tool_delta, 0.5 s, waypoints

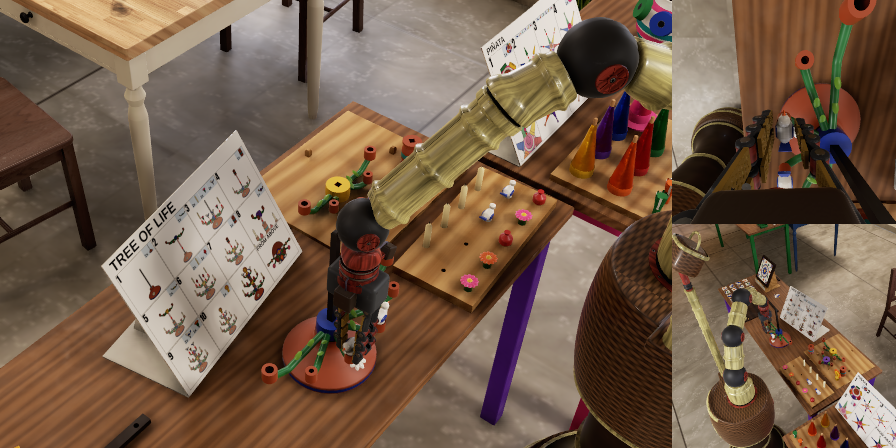R 76 1252 1021, -1 100 -1, -82 0 57, 28. Base. Camera 1387, 3 69 72, 100 -4 0

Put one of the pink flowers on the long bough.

R493498439500500501504 B500500500
